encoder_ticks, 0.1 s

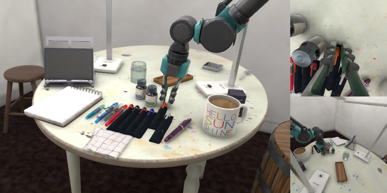R joints -79 26 143 -2 82 89, 323 520 21, 5 12 -99, -16 -98 -13, 12. Camera -484 476 432, 89 13 -44, 17 -98 5
1145,2347,3671,2029,2986,3060,12

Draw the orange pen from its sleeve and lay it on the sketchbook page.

1145,2348,3671,2029,2985,3060,0
